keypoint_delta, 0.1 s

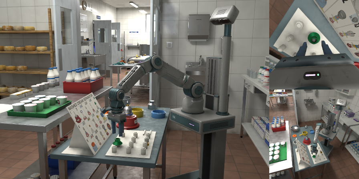R -100 517 1442, 0 100 0, -66 0 75, 52. Base. Camera 609, 0 18 98, 100 0 0

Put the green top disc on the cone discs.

R500527500 B500500500
